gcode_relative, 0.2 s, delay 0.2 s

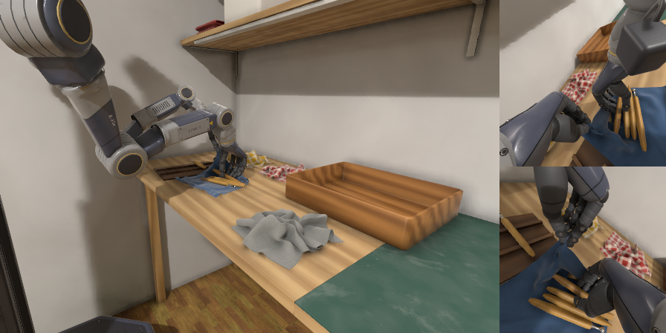R 543 30 790, -18 14 -97, 95 29 -14, 17, tips 15 31 124, 21 63 125, 4 63 125, -13 64 122, -27 65 109. L 566 116 859, 0 -13 -99, -81 59 -8, 0, tips 13 -42 124, 22 -51 126, 4 -51 125, -13 -47 122, -28 -49 109. Base. Camera 74 -766 1070, 56 78 -27, 81 -58 1

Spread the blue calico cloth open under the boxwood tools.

G4 P0
